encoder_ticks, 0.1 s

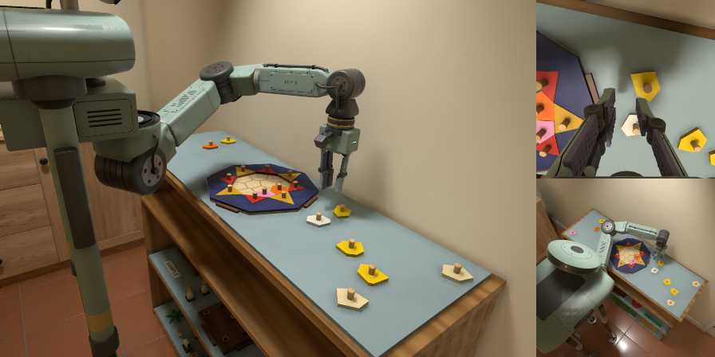R joints -35 111 80 103 -113 -95 -83, 670 -161 86, -1 0 -100, 22 -98 0, 26. Torso joints 599. Base. Camera 71 -745 457, 52 75 -41, 84 -55 5
1646,3310,2960,3217,764,972,1108,26,599,0,0,2048

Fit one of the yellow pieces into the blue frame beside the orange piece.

1699,3318,2986,3173,768,980,1017,26,599,0,0,2048
